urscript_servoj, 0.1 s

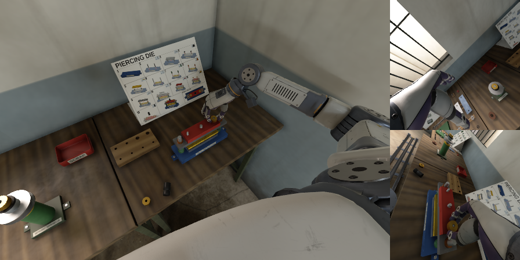R joints 33 61 -38 100 93 -65 -49, 502 -287 988, 2 1 -100, 35 94 1, 22, tips 15 27 125, 25 63 126, 6 64 126, -10 41 65, -21 39 60. L joints -1 86 58 103 92 -110 11, 357 515 1380, 0 0 -100, -100 0 0, 96, tips 15 12 123, 21 -106 124, 4 -106 125, -13 -107 122, -28 -104 102. Torso joints 811. Base. Head -24 53. Camera 117 -30 1514, 55 -24 -80, -41 -91 0
servoj([0.5832, 1.0662, -0.6680, 1.7402, 1.6243, -1.1383, -0.8547]) # right
rq_move(198) # right
set_thumb([0.015, 0.027, 0.125]) # right
set_index([0.025, 0.063, 0.126]) # right
set_middle([0.006, 0.064, 0.126]) # right
set_ring([-0.010, 0.041, 0.065]) # right
set_little([-0.021, 0.039, 0.060]) # right
servoj([-0.0112, 1.5080, 1.0055, 1.7986, 1.6011, -1.9207, 0.1855]) # left
rq_move(0) # left
set_thumb([0.015, 0.012, 0.123]) # left
set_index([0.021, -0.106, 0.124]) # left
set_middle([0.004, -0.106, 0.125]) # left
set_ring([-0.013, -0.107, 0.122]) # left
set_little([-0.028, -0.104, 0.102]) # left
set_torso([0.811])
set_base([0.000, 0.000, 0.0000])
set_head([-0.4200, 0.9295])

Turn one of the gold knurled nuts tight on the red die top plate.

servoj([0.5581, 1.0896, -0.6631, 1.7828, 1.5752, -1.0778, -0.7374]) # right
rq_move(239) # right
set_thumb([0.015, 0.038, 0.122]) # right
set_index([0.024, 0.057, 0.124]) # right
set_middle([0.006, 0.061, 0.124]) # right
set_ring([-0.010, 0.041, 0.064]) # right
set_little([-0.021, 0.039, 0.059]) # right
servoj([-0.0103, 1.5076, 1.0064, 1.7996, 1.6013, -1.9220, 0.1861]) # left
set_base([0.000, 0.000, -0.0005])
